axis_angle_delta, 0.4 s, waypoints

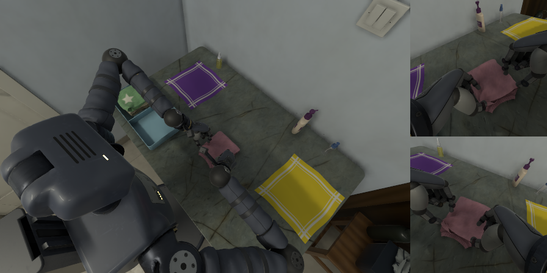R 403 -22 78, -10 37 -92, 100 3 -9, 18, tips 15 24 124, 15 70 125, 6 44 74, -10 40 66, -21 39 59. L 409 80 77, -15 -35 -92, -98 14 10, 18, tips 15 -23 124, 15 -70 125, 6 -44 74, -10 -40 66, -22 -39 59. Base. Camera 189 -203 876, 27 34 -90, 76 -65 -2

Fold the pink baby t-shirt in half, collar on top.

right position: -1.6 -0.1 -4.8; rotation: 0.04 -1.00 0.02 8.0; gripper: 2.0; thumb: 0.0 -0.2 0.0; index: 0.0 0.1 0.0; middle: 0.0 0.0 0.1; ring: -0.1 0.0 0.0; little: 0.1 0.0 0.0
left position: -1.8 0.4 -4.8; rotation: -0.19 -0.96 0.22 8.3; gripper: 2.1; thumb: 0.0 0.1 0.0; index: 0.0 -0.2 0.0; middle: 0.0 0.1 -0.1; ring: 0.0 0.0 0.1; little: 0.1 0.0 0.0
base: 0.0 0.0 0.0
